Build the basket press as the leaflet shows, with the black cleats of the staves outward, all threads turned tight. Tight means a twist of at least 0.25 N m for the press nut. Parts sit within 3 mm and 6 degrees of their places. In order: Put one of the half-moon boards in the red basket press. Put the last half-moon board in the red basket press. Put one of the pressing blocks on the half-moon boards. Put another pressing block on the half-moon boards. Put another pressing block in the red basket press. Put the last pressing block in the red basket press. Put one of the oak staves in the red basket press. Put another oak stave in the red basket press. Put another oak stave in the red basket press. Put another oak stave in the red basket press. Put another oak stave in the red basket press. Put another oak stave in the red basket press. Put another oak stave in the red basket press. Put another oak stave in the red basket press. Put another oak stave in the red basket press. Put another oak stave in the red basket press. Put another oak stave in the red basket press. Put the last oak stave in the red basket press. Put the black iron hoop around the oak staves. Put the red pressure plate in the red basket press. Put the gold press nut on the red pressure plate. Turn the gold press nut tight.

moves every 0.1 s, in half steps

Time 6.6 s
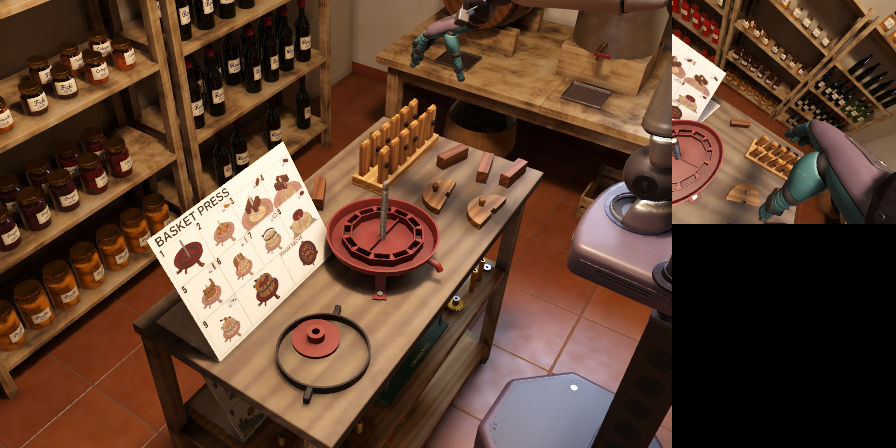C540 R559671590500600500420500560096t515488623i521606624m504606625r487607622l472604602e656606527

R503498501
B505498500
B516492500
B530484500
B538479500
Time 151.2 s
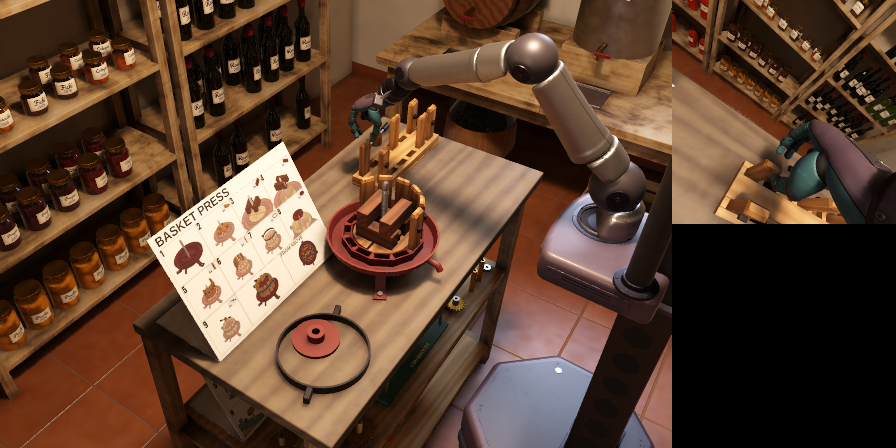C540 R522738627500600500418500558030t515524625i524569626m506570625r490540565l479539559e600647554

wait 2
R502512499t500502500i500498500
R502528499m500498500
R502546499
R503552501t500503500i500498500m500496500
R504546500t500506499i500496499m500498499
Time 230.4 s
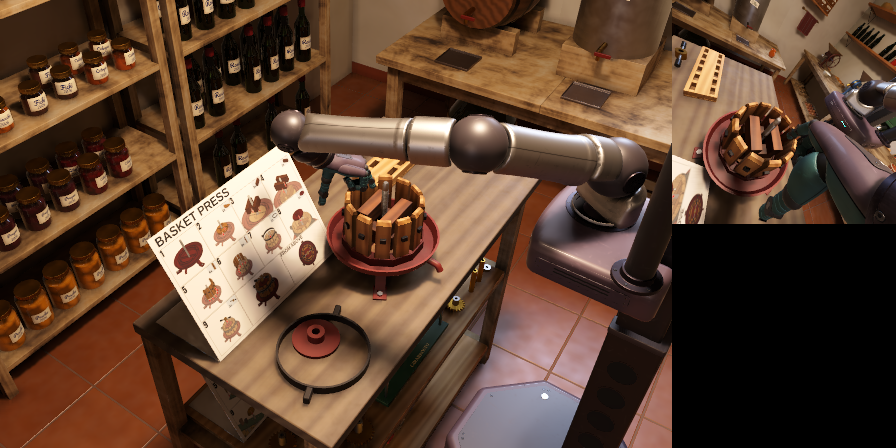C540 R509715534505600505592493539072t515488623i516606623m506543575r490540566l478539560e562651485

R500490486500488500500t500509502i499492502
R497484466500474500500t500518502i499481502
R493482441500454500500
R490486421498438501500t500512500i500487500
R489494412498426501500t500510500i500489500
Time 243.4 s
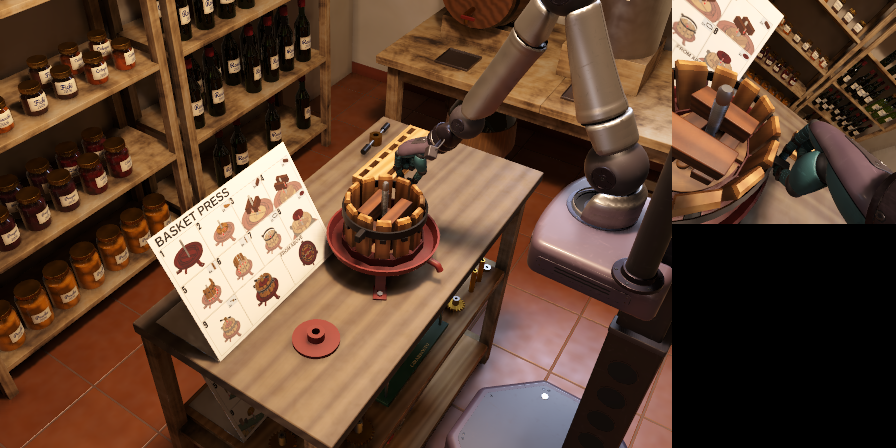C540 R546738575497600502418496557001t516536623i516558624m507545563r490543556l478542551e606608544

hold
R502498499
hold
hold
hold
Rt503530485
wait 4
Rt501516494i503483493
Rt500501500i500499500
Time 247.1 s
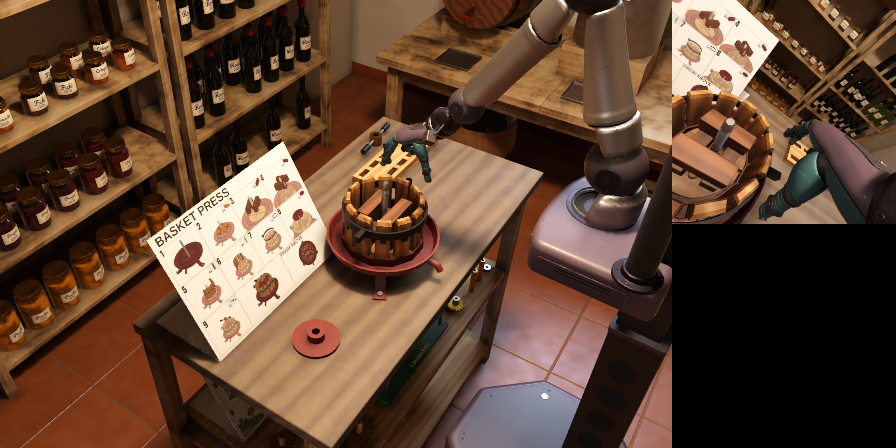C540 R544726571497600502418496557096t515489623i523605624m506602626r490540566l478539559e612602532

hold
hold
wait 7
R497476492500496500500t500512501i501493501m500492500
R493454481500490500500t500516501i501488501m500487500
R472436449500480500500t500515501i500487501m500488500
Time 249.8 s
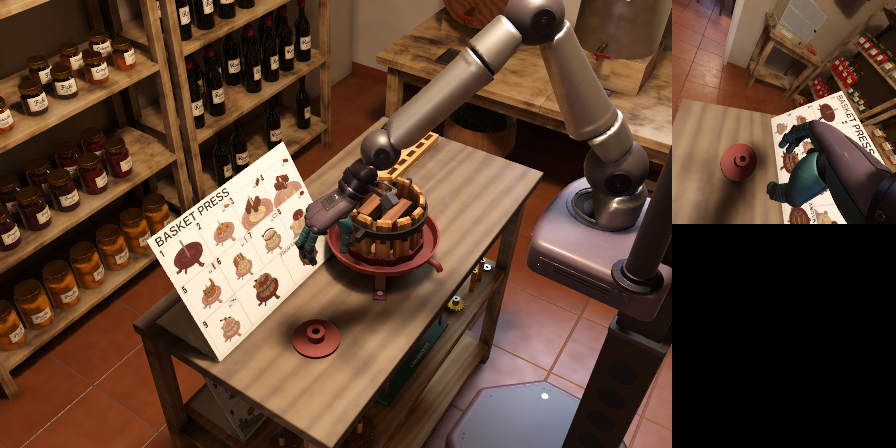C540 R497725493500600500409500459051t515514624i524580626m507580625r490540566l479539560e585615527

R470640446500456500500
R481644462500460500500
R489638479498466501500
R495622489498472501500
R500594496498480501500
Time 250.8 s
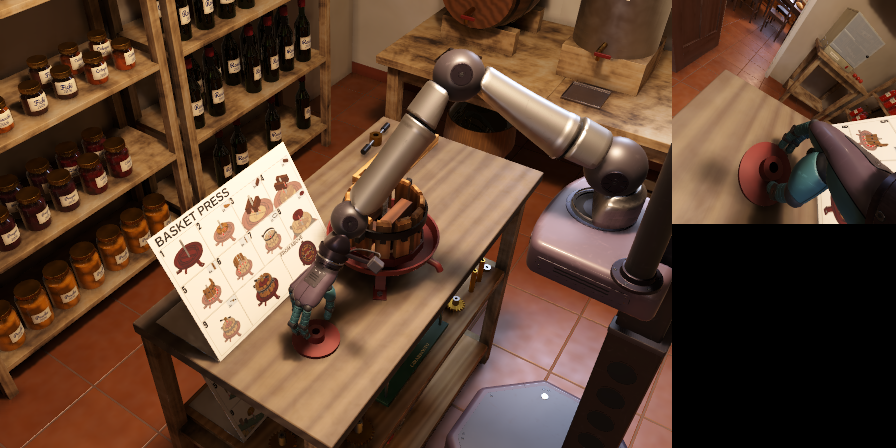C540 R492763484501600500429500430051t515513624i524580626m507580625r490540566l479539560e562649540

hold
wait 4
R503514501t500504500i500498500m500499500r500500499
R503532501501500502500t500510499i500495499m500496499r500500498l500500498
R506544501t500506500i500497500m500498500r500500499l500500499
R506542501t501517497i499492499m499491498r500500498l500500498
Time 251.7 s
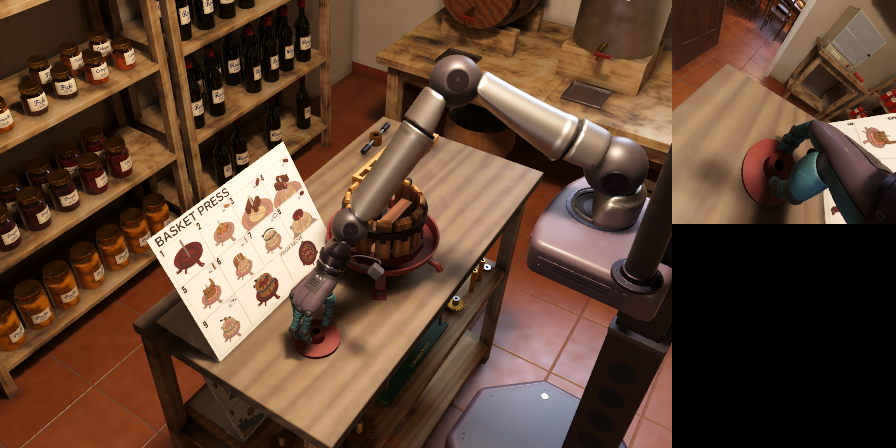C540 R492768484500600500428500430041t515521624i524576625m507577625r490540565l479539559e560652540

R504526502t500497500i500500501m500499500r500500501l500500501
Ri500501500
Rt499491501m500503501
Rt500502501i500495500m500497501
Ri500495500
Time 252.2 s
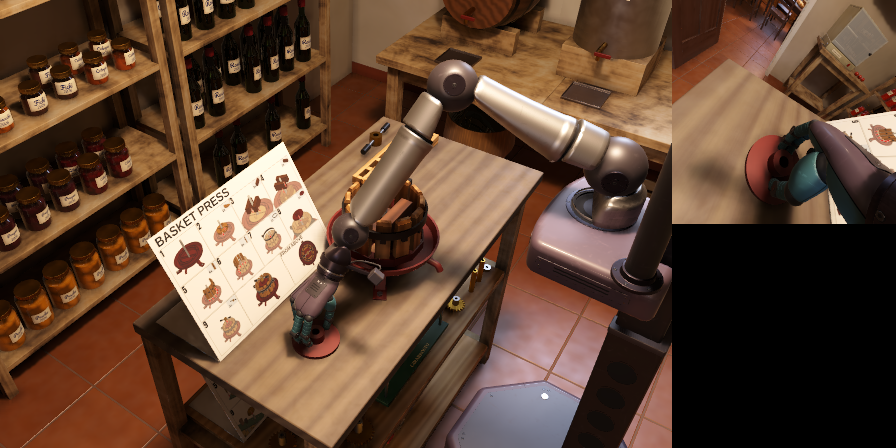C540 R492770485500600500428500430040t515519625i523574625m506574625r490540566l478539559e560654541

Rm500496500
Rt500505500i500495500m500495500
Rt500505500i500499500m500495500
Rt500505500m501500500
Rt500507498i500496499m500497499
Rt501521493i499488497m499490496r500500498l501500498
Rt503532488i498481495m499483494r500500497
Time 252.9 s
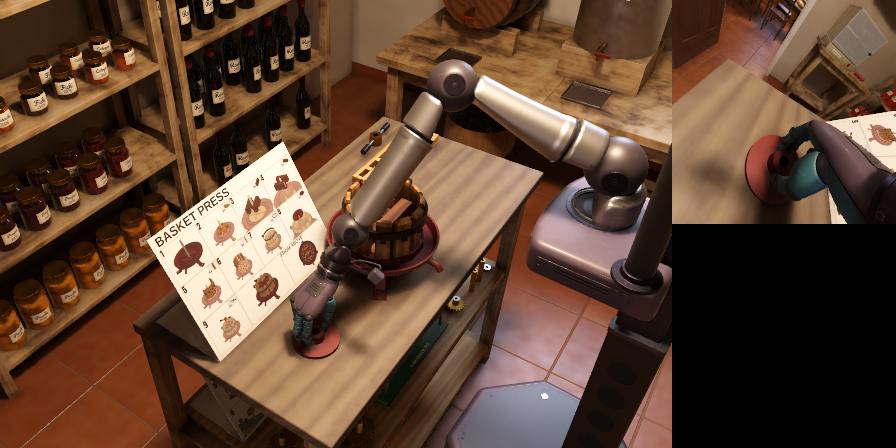C540 R492771485500600500428500430029t515526624i524571625m506571625r490540565l479539559e560654541

Rt504534486i497480494m499482493l501500497
Rt504534486i497480494m500482493r500500497
Rr500500497l501500498
Rl501500498
Rr500500497l500500498
hold
Rr500501497l500500498
R502494499
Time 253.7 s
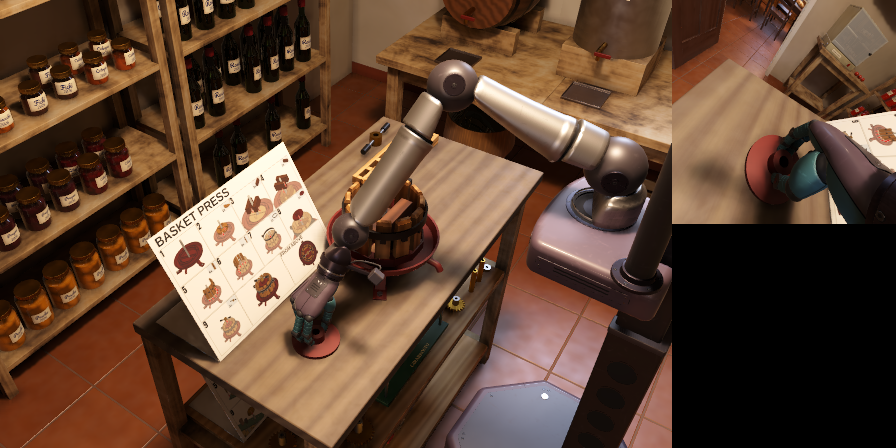C540 R492771485500600500428500430028t515527624i523570625m506570625r490540559l479539554e560654541

R502474499
R502444499498500501500t505534486r499501498l500501498
R503400501
R506364506498502501500
R509342511r500502499l500501499
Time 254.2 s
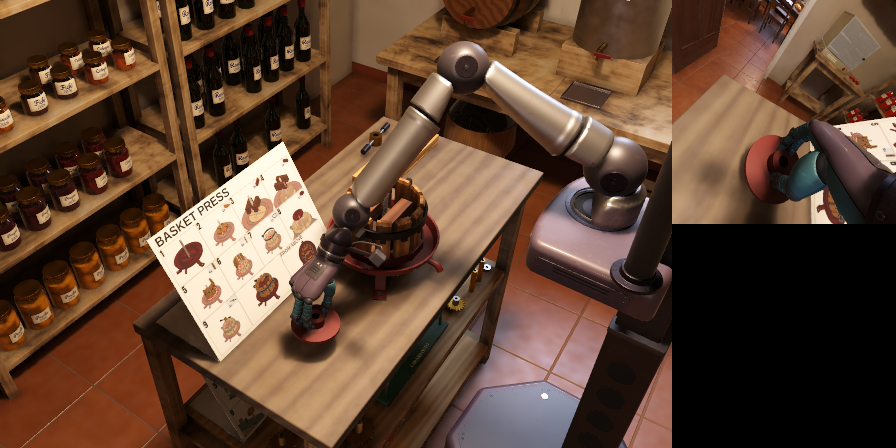C540 R492755485499600500428499430028t516527624i523570625m506569625r490541556l478540551e564645541

R512334516e568390487
R515336524500502500500e576396492
R520338532500504500500
R530344547
R540354562
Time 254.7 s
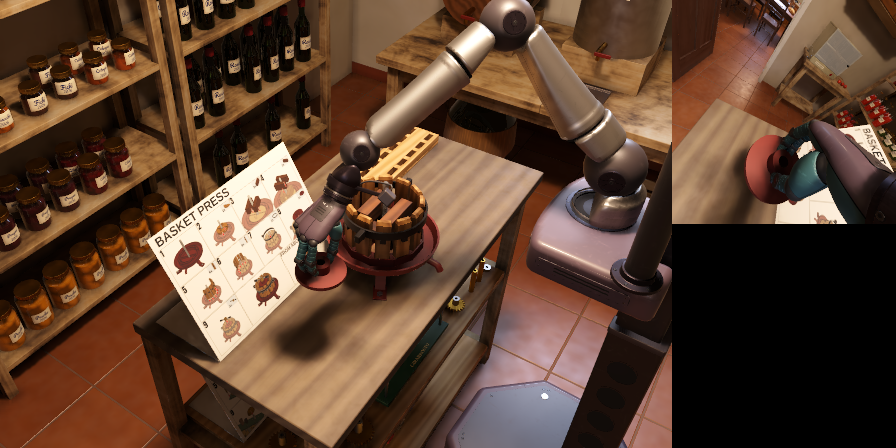C540 R496721491499600500427499432028t516527624i523570625m506569625r490543556l478541551e581623540

R552376585500502500500
R562400605
R573436625500504500500
R579464635
R582488640499504498500
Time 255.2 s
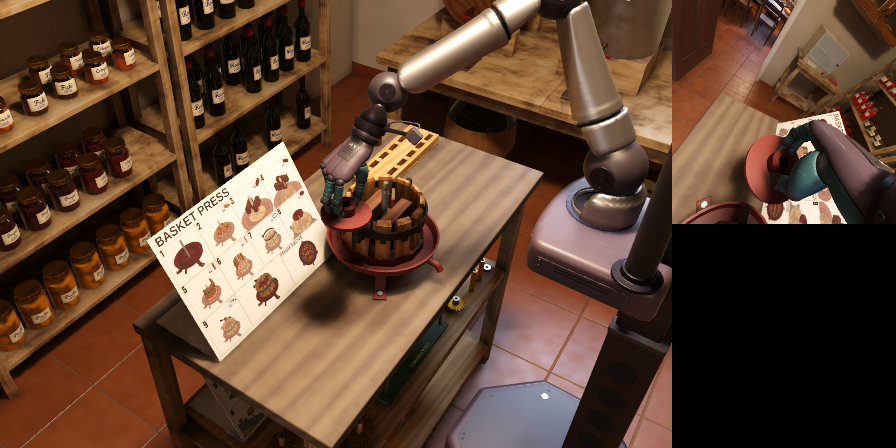C540 R509705515499600500425499434028t516527624i523570625m506569625r490543556l478541551e603611549

R585496640
R585500640
R583504637500502500500
R575508625t502534486l500501500
R563512607
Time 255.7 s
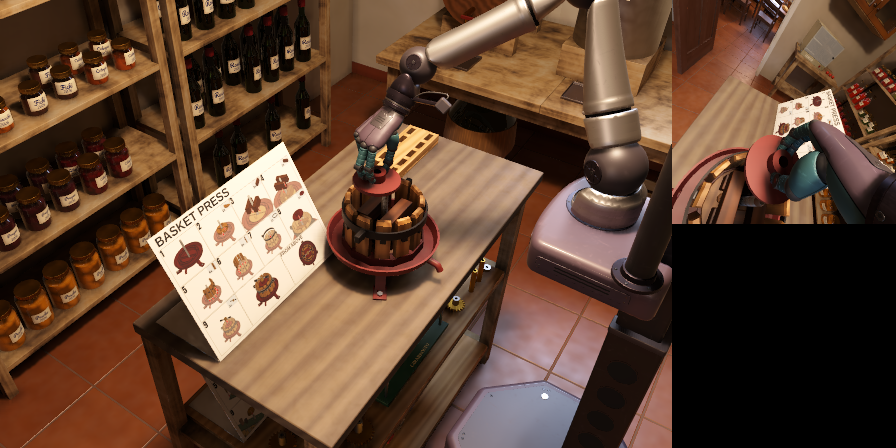C540 R525706541499600500424499435028t516527624i523570625m506569625r490543556l478541551e620611560

R545520574
R528524544
R515520519
R507508507502502499500
hold
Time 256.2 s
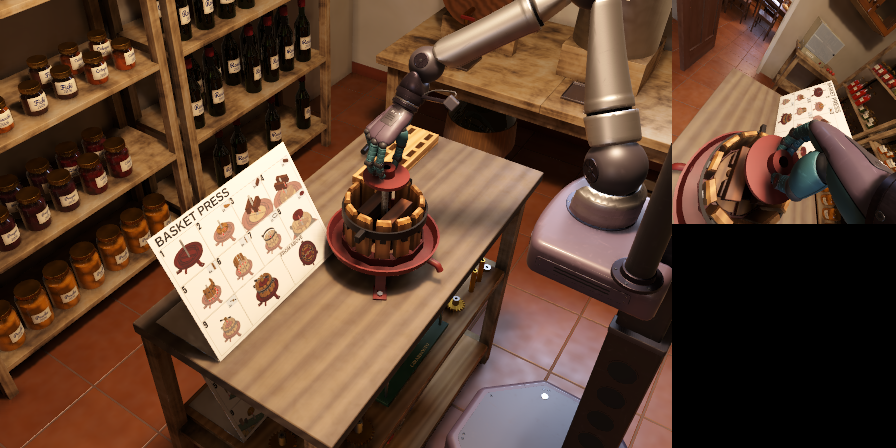C540 R531711552499600500424499435028t515527624i523570625m506569625r490543556l478542551e624613564

hold
hold
R502502499
R502508499
R502516499
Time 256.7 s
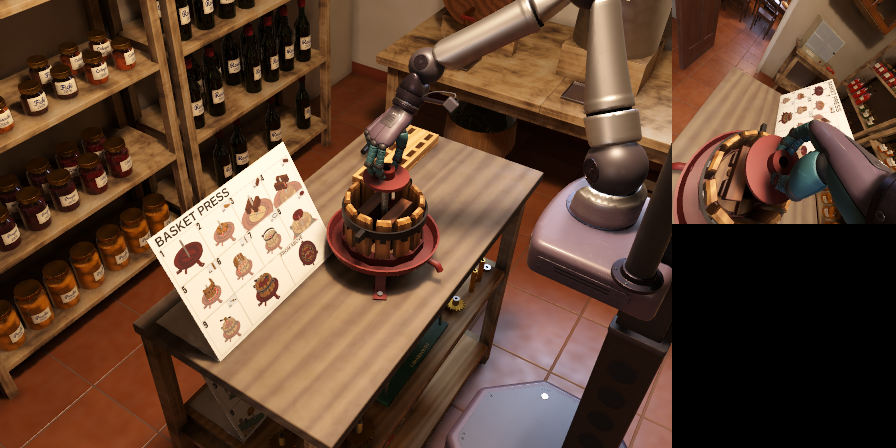C540 R531712551500600500424500435028t515527624i523570625m506569625r490543556l478542551e624613564

R502520499
R502526499
R503530498
R504532500
R503532501
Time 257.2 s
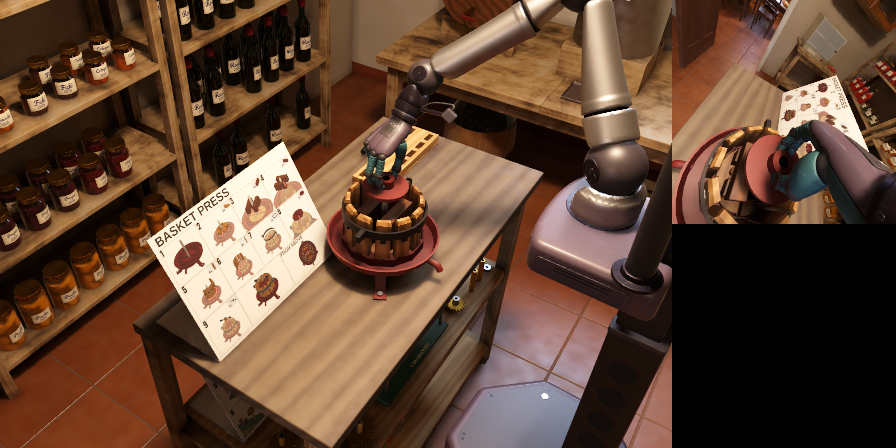C540 R531719551500600500424500436028t515527624i523570625m506569625r490543556l478542551e622616567

R503532501
R502532499
R503532498
R502532499
R502532499
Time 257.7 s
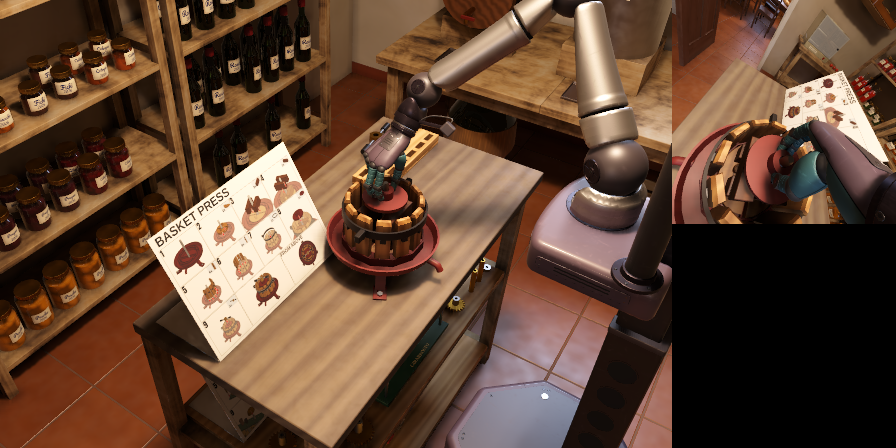C540 R531727551500600500424500435028t515527624i523570625m506569625r490543556l478542551e619620571

R502530499
R503524501
R504514500
hold
hold
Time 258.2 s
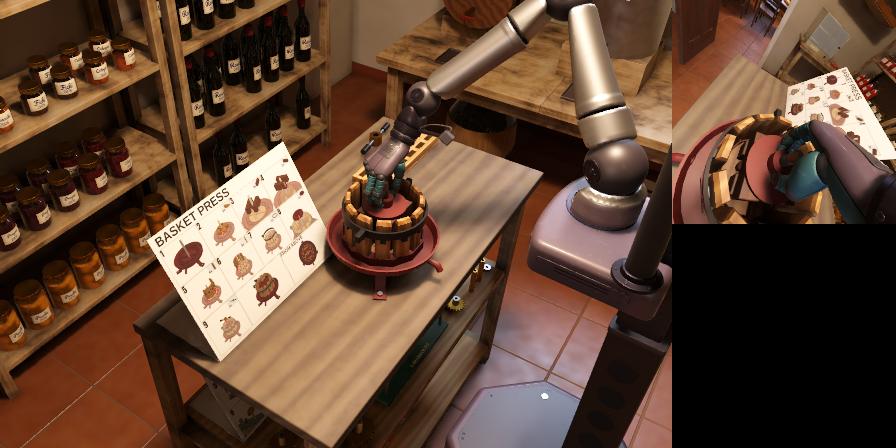C540 R531732551500600500424500436028t515527624i523570625m506569625r490543556l478542551e617623574

hold
R502496499
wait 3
R502496499
hold
hold
R502500499t502518495i499490498m500491497
Rt500499500i500499500m500499500
Rt500498500i500502500m500502500
Rt500496500i500504500m500504500
Rt500491500i500509500m500509500r500499502l500499501
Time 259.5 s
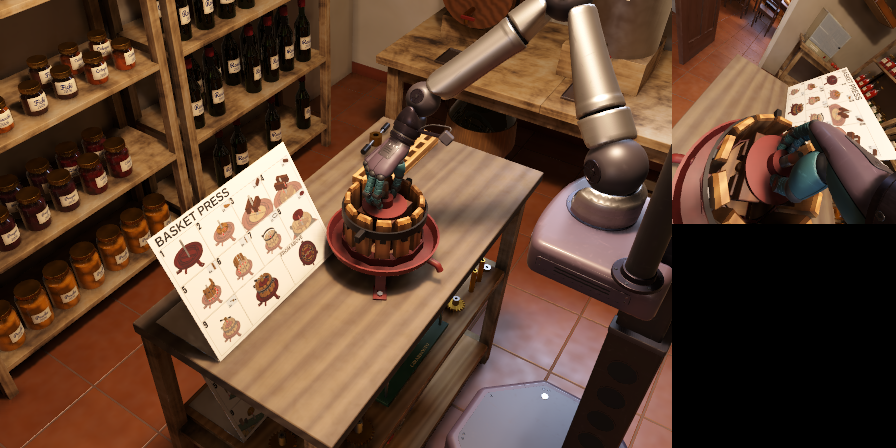C540 R530732551500600500424500436034t515523624i524573626m506572625r490543556l478542551e617623574

Rt500491500m500508500r500497503l501497503
Rt500495500i500502500m500503500r500498506l500499504
Rm500499500r500499504l501498506
R503486498t500501500r500500503
R503464498r500500502l501499504
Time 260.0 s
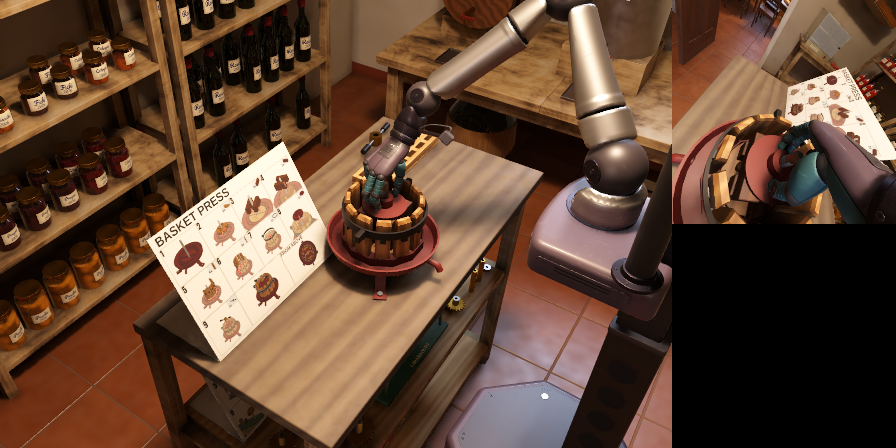C540 R531732551500600500424500436045t515517624i524577626m506577625r490541562l478539557e617623574

R496448519500504500500t500497500i500503500m500503500r500500502
R486444556500512500500m500504500r500500502
R475456599500522500500i500503500r500500502l500500501
R467474630500530500500r500500502
R464488644500536500500t500499500r500500502
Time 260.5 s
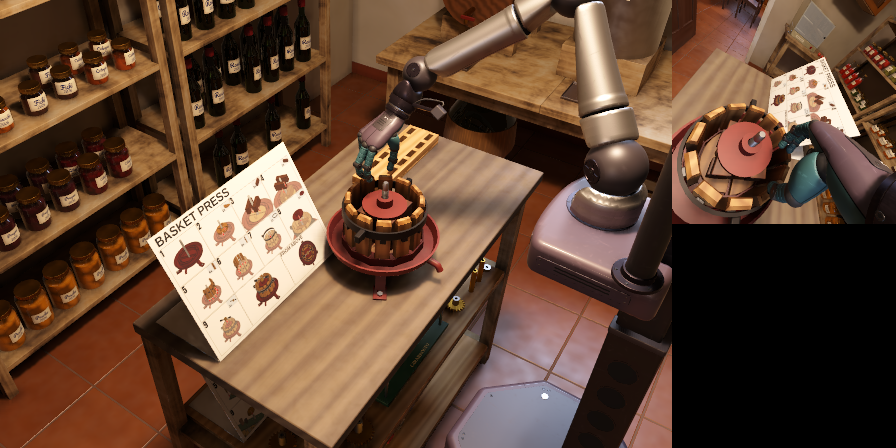C540 R526722568500600500416500446051t515514624i524580626m506581625r490541565l478539559e620621572

R465496649500540500500
R468498651500544500500
R474498652502546499500
R481498652502550499500
R488498652503550501500
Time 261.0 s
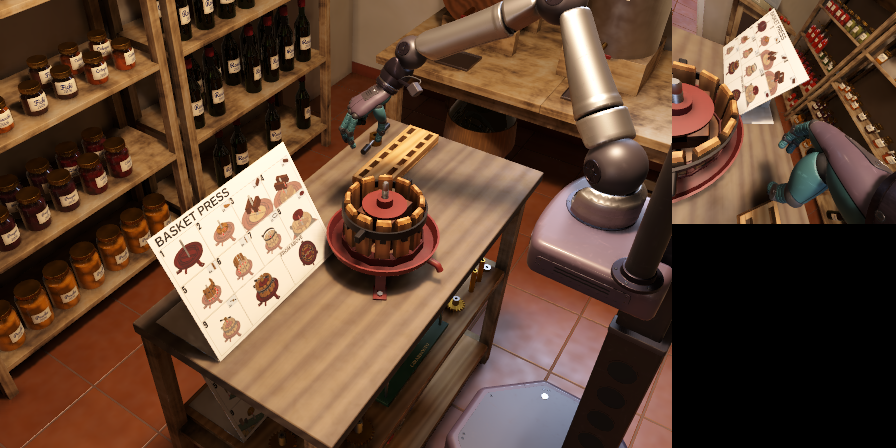C540 R520722600501600500403501476051t515513624i524580626m506581625r490541566l478539559e616626577

R497498654501552502500
R504498654501554502500
R511498654500554500500
R517498653502554499500
R526498652503554501500
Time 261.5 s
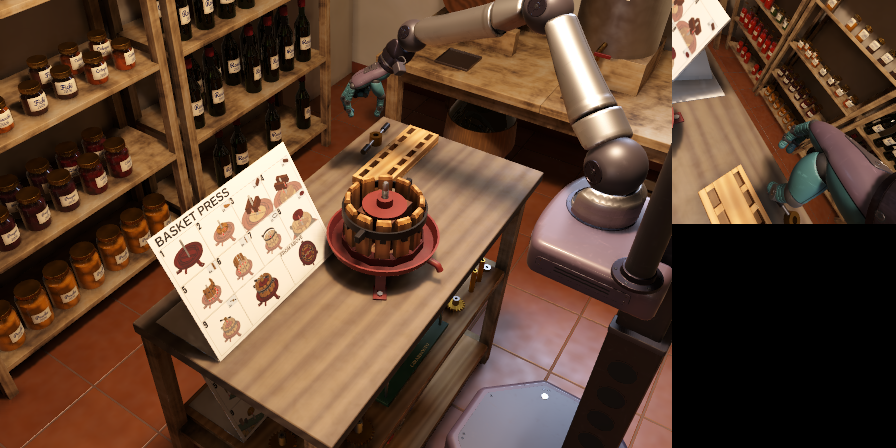C540 R521722633500600499401501515051t515513624i524580626m506581625r490541566l478539559e611633580

R534498649503554501500
R539510646503554501500
R541528642502552499500
R539558627502550499500
R533590607500548500500
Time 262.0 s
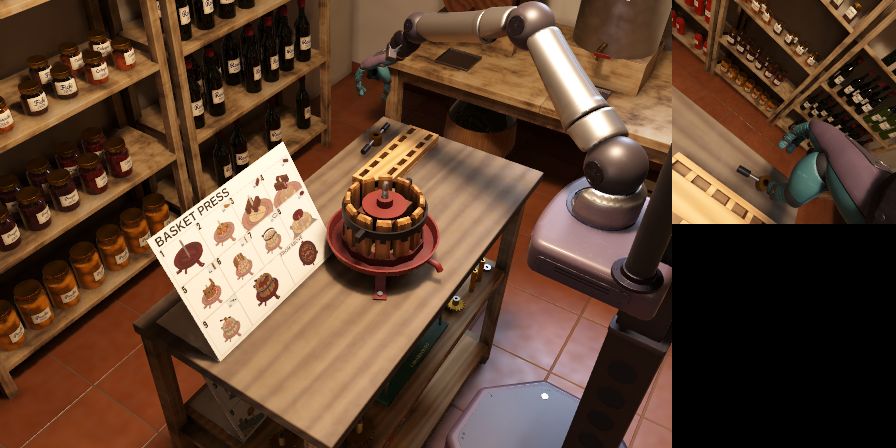C540 R529728663501600499414501551052t515513624i524580626m506581625r490541566l478539559e605644585

R527616583501544502500
R521634558503542501500
R514636536503536501500
R506628517502530499500
R504604507502524499500
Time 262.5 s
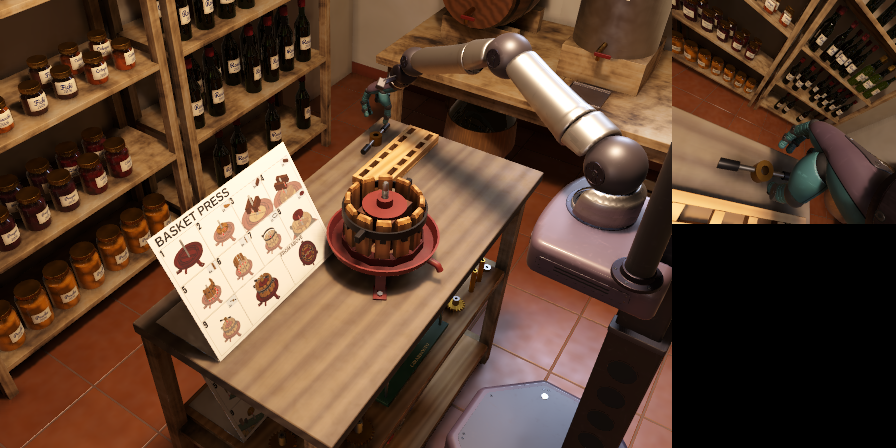C540 R532752674500600499430500571052t515513624i524580626m506581625r490541566l478539559e598663589

R501578502502516499500
R502550499503510501500
hold
hold
R502498499500500500500
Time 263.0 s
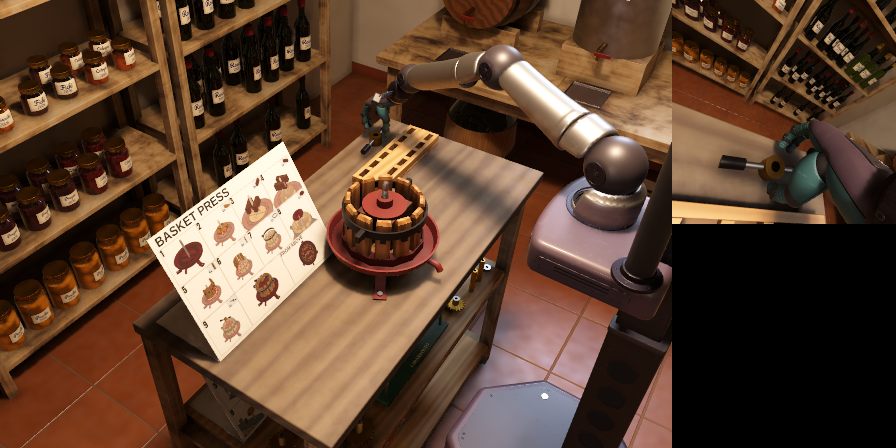C540 R532763675500600500436500577052t515513624i524580626m506581625r490541566l478539559e595670589

hold
R502498499
hold
R502508496t500503500i500498500m500498500
R502526496500502500500t501510499i499495499m500496499r500500498l501500499
R502540496t500505500i500498500m500498500r500499500l501500500
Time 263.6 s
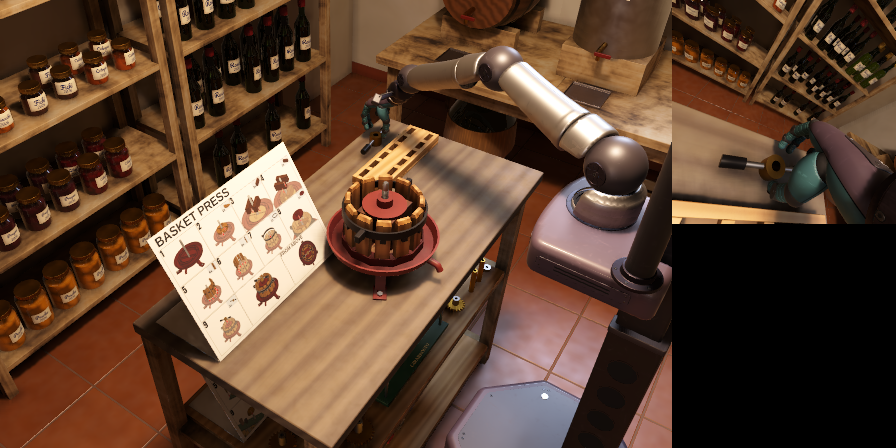C540 R532765675500600500436500577047t515516624i524578625m506579625r490541566l479539559e595671589

R503546498t501516497i499492499m500492498r500500498l500500498
R503534498t499497500i501500500m500499500r500500501l500500501
hold
Rt499491501m500502501
Rt500496501
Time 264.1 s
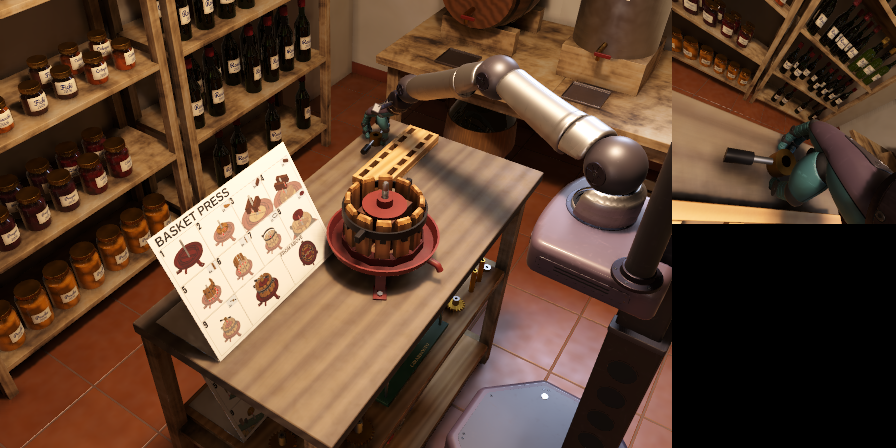C540 R532771674500600500436500577041t515519624i524576625m506576625r490540566l479539560e594676590

Rt500504500i500496500m500496500
Rm500496500
Rt500506500m500496500
Rt500504500m500501500
Rt500503500i499501500m500501500
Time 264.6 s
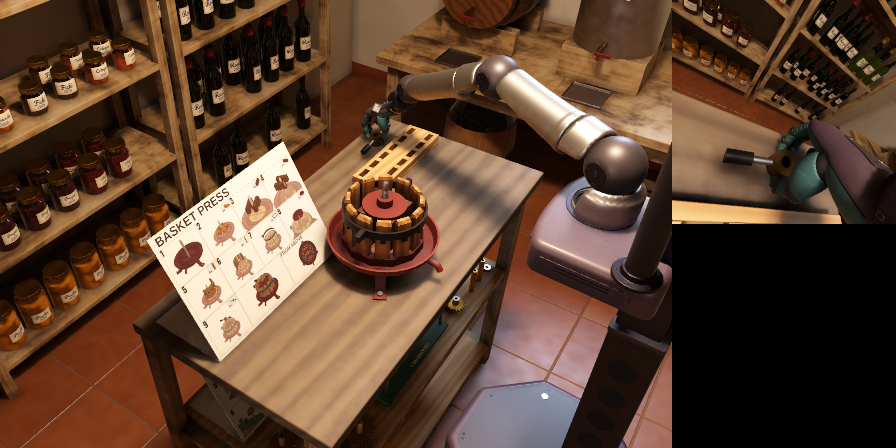C540 R532771674500600500436500577035t515522624i524573625m506573625r490540566l479539560e594676590

Rt500503500
Rt500503500
Rt500504500
Rt501505499i500498500m500497500
Rt502518495i499490499m500491498r500500498l500500498
Rt503530488i499484496m499484495r500500497l501500497
Rt504533486i499483495m499483494
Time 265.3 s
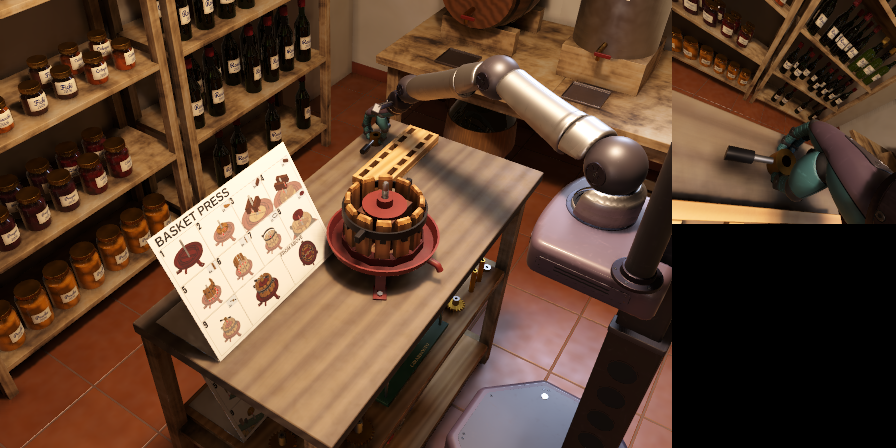C540 R532771674500600500436500577028t516528624i524571625m506572625r490540564l479539558e594676590

R502498499t503531488i499483496r500500497l501501497
R502498499t501522493i498488498m500487496r500500497
Rl500500498
Rt501523492r500500497l500500498
Ri498489497l500500498
hold
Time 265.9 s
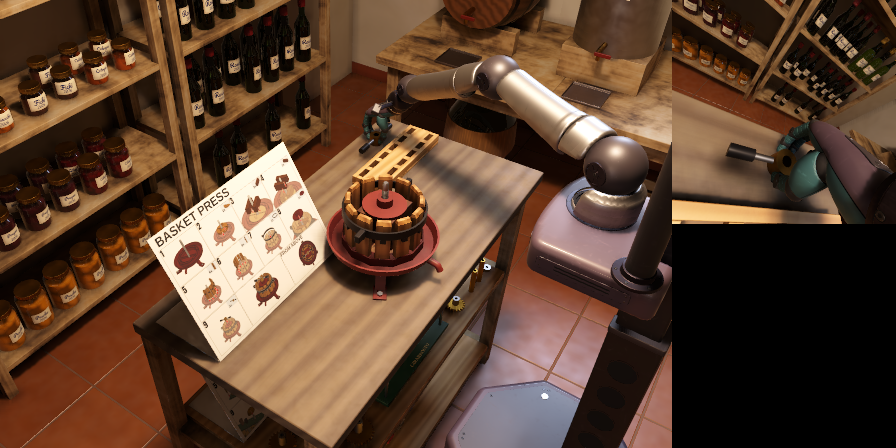C540 R532771674500600500436500577028t515528624i524570625m505572625r490540559l479540554e594677590

Rm501488496r500501498l500501498
hold
R501498497
Rr499501498l500501499
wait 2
R501474497r500502499
R501448497
R501404497501496502500t501525491i498488497m500487496
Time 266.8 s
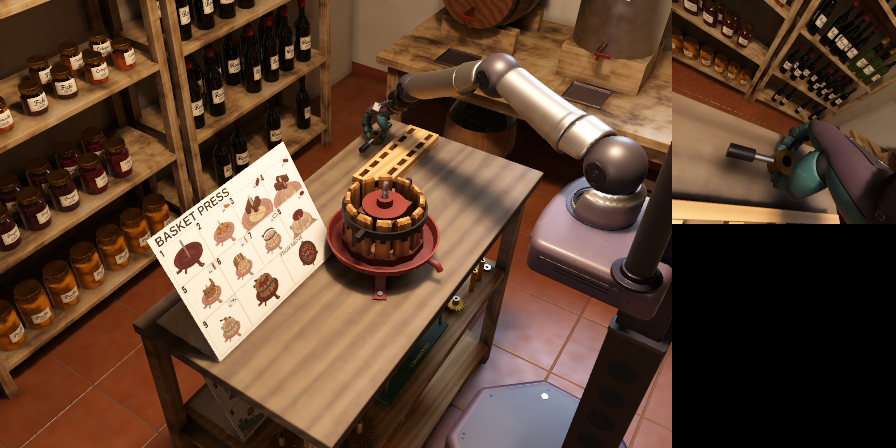C540 R532769674500600500436500577028t515528624i524570625m506572625r490543556l478541551e594674590

R501374494501494502500t502528489i498486496m500485495
R502350489500490500500t502532487i498485496m500483494
R501344483500490500500t503533486i498484495m500482493
R501342476500488500500
R503344467500486500500
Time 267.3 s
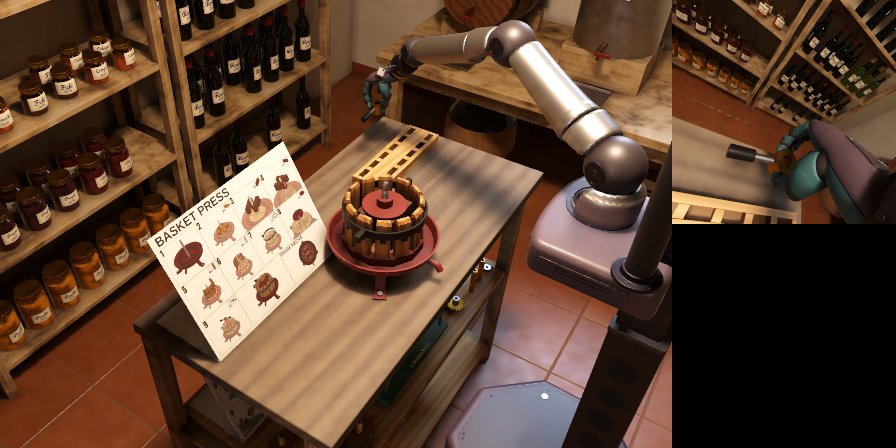C540 R532740672500600500432500573027t515528624i524570625m506572625r490543556l478541551e598653586

R502348451500486500500
R501354435500486500500
R501372412498484501500
R499392391498484501500
R500426370499484498500
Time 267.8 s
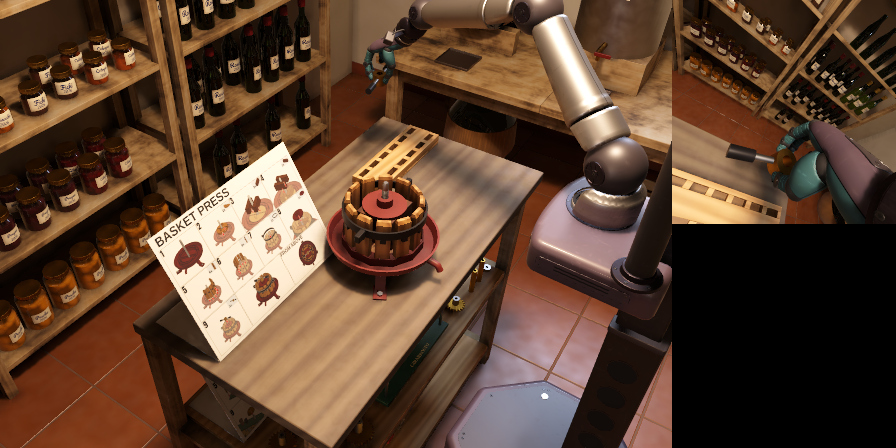C540 R532712658499600500424499565027t515528624i524570625m506572625r490543556l478541551e606630575

R500454355499484498500
R498478345499482498500
R500490344500482500500
R500496344500482500500
R500498344500484500500
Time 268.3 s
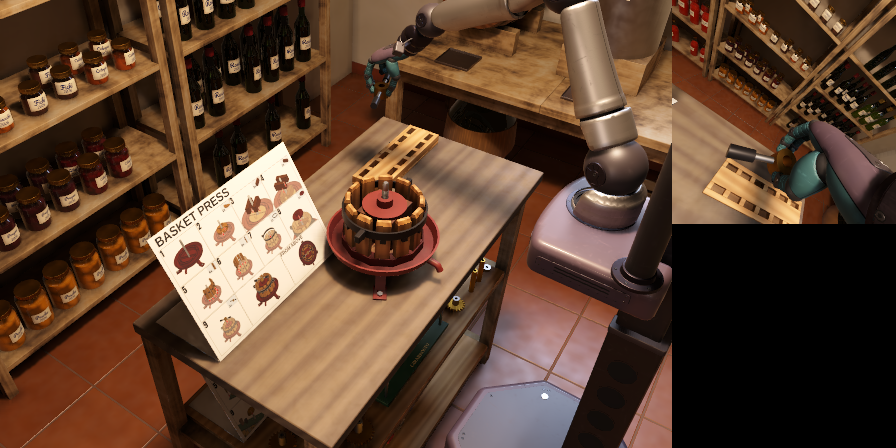C540 R532706630500600501417499556027t515528624i524570625m506572625r490543556l478541551e612613558

R499498342498484501500
R500496344498484501500
R500496344498484501500
R500496344499484498500
R500498344499486498500
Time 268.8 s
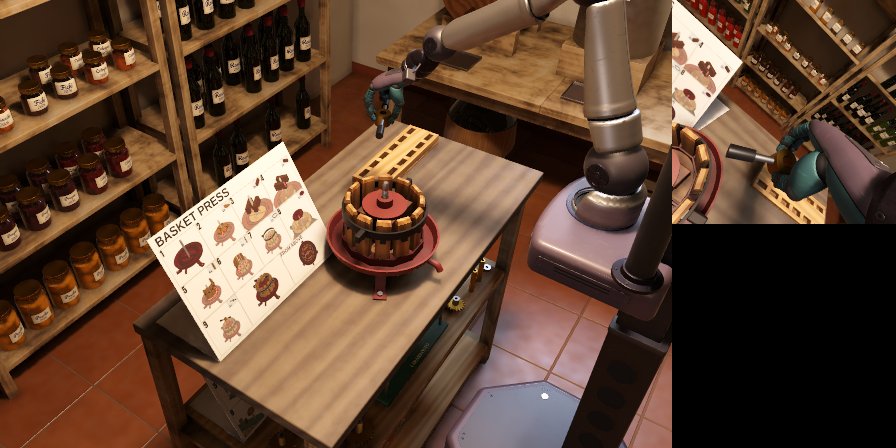C540 R531706597499600500411499546027t515528624i524570625m506572625r490543556l478541551e617603543

R500498344500486500500
R501502345500488500500
R501504350500488500500
R501508364500490500500
R502512385498492501500
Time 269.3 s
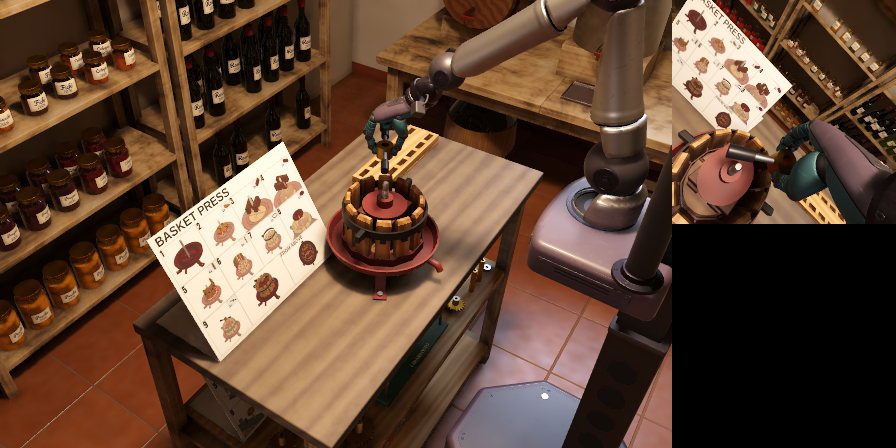C540 R530707561499600501407499537027t515528624i524570625m506572625r490543556l478541551e620599527

R503520420
R503524453
R503520479
Rt504532487i497484495
hold
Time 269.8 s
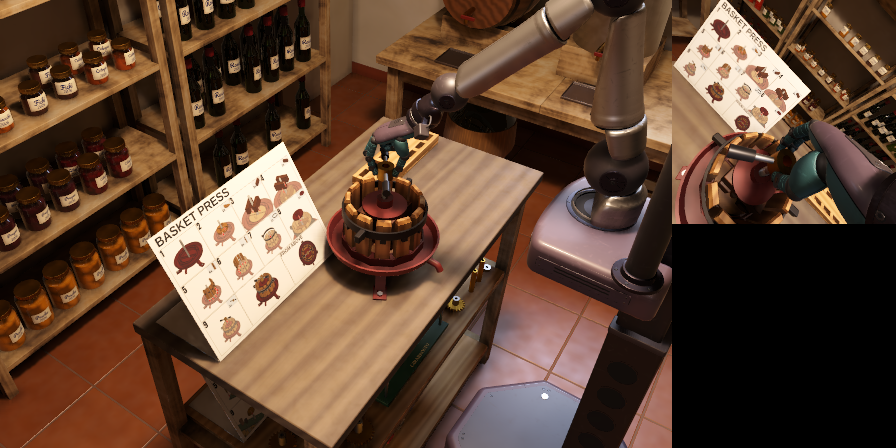C540 R530711550499600500406499535027t515528624i524570625m506572625r490543556l478541551e618599523

R503496501
hold
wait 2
R504496502
R505496504
hold
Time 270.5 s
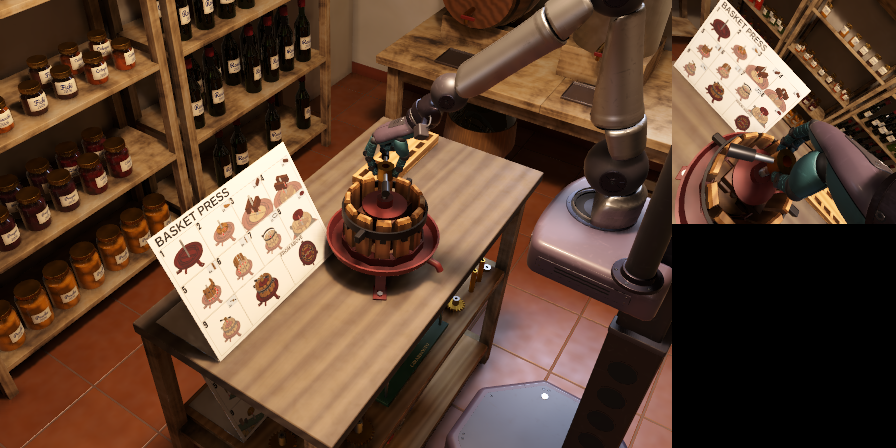C540 R530711550499600500406499535027t515528624i524570625m506572625r490543556l478541551e618599523

hold
hold
hold
R506504498502500499500
R508512497503500498500
R508520497
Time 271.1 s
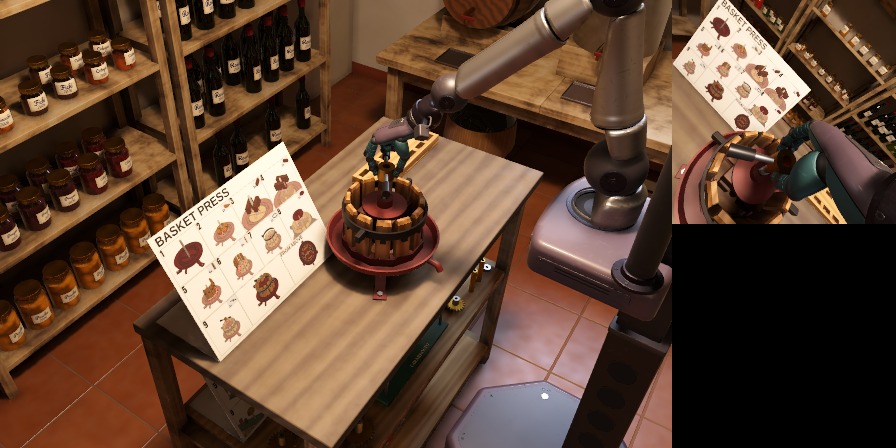C540 R531712550500600501406500535027t515528624i524570625m506572625r490543556l478541551e617599522

R503524498
R504524500502500499500
R504524502
R504520500
R504520500
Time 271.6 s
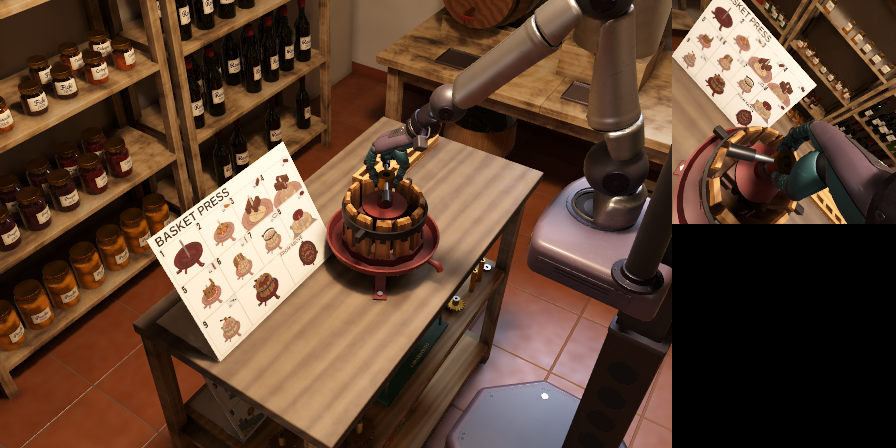C540 R531718550501600502406500535027t515528624i524570625m506572625r490543556l478541551e613600522

R504514500
R503510501
R503504501
hold
hold
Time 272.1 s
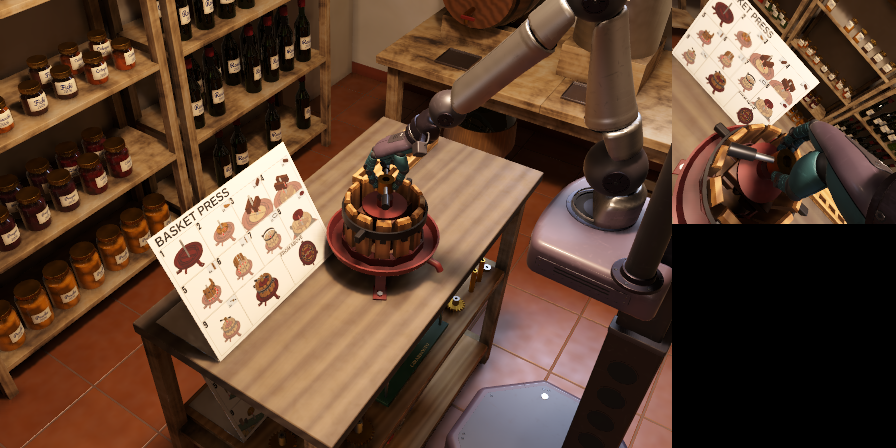C540 R531721550501600502406500535027t516529624i524570625m506572625r490543556l478541551e610601522

R504496500
hold
R504498500t502525491i498487497m500486495
Rt501509498i499496499m500495499
Rt500499500i500501500m500501500
Rt500497500i500503500m500503500
Rt500495500i500504500m500504500
hold
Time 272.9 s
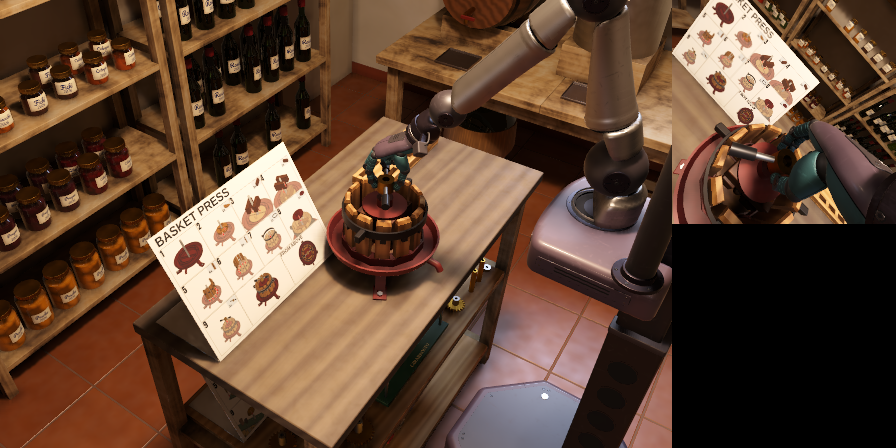C540 R531720550501600502406500535034t515526624i524573625m506575625r490543556l478541551e611601522

Ri500502500m500502500
Rt500496500i500499500m500499500r500498504l500499502
R503498501m500497500r500499503l501498505
R503488501t500497500r500498507l500499504
R503476501r500500504
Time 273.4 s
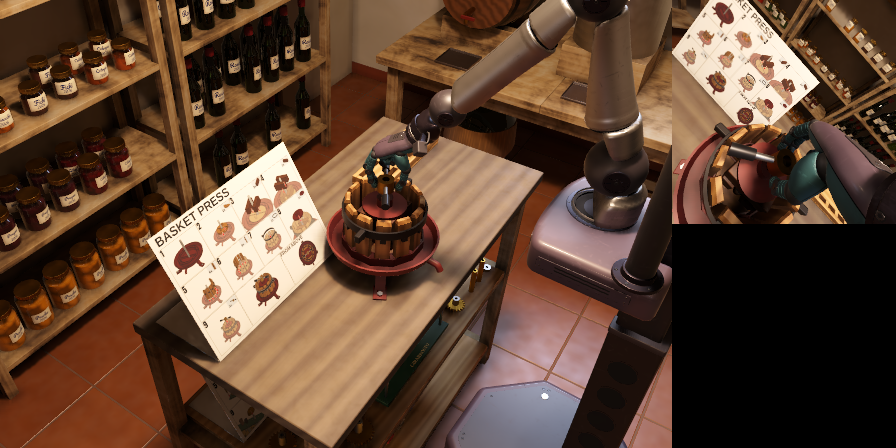C540 R531720550501600502406500535039t515520624i524574625m506575626r490541561l478540555e611601522

R503462501r500500503l500500502
R506456501500498500500t500504500i500496500m500494499r500499504l501499504
R510462501498492501500m500499499
R517474504496484500500i500496500
R527484504496476500500t500503500i500496500m500503500e546496549
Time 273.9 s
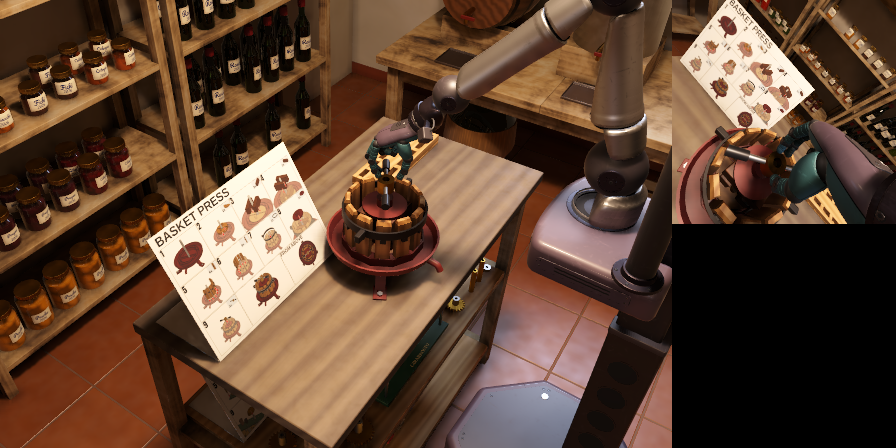C540 R532713550501600501405501530032t515524624i524570625m506573625r490540566l479539559e618599524

R538490504497472502500t500503500i500496500e550498549
R551496498498472501500i500496500
R559504493498470501500t500503500i500496500
R563514491500466500500t500503500i500496500
R552524485500464500500i500496500
